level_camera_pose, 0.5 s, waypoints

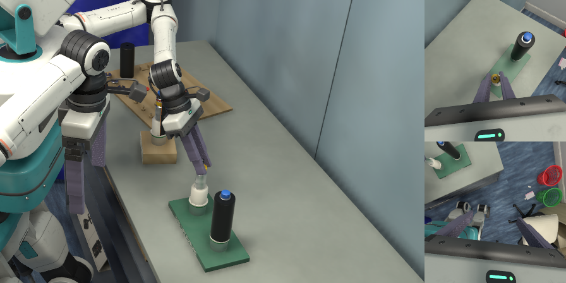R -156 713 883, 0 100 0, -12 0 -99, 128. L 67 939 1261, 43 89 -17, -35 0 -93, 24. Base. Camera 1864, 5 56 82, 100 -10 0
R461678471500600500488500401128 L517735565543589483465500407024 B500500500

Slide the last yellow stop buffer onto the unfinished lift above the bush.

L517736565542589484465500407039
